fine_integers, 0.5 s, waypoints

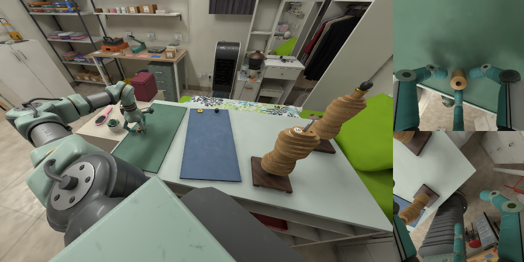R 572 -258 349, 0 0 -100, -70 -71 0, 131, tips 0 -112 126, 47 27 146, -47 27 146. L 252 652 16, 0 0 -100, 1 -100 0, 45, tips 0 31 133, 26 -15 133, -26 -15 133. Base. Head 43 45. Camera 84 58 542, 51 48 -71, 68 -73 0
57178,-25836,34890,-29032,11964,29,13066,0,-11161,12614,4693,2713,14636,-4692,2707,14649,25180,65229,1632,31374,80,2,4475,0,3073,13272,2624,-1505,13257,-2615,-1501,13270,0,0,0,7506,7853

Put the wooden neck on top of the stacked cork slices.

57153,-25925,34920,-29022,11960,36,13071,0,-11113,12643,4718,2670,14724,-4671,2692,14633,25180,65229,1232,31381,63,36,4071,0,2873,13272,2224,-1305,13257,-2215,-1301,13270,2,-2,-9,7503,7853
